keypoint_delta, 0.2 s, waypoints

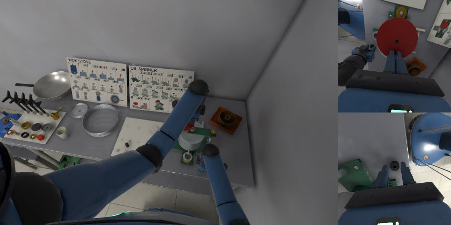R 182 920 288, 0 100 0, -24 0 -97, 35. L 113 689 447, 0 100 0, 18 0 98, 7. Base. Camera 951, 0 81 58, 100 0 0

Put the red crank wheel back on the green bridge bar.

R499505500500501500500501500 L500505500499500494501500507
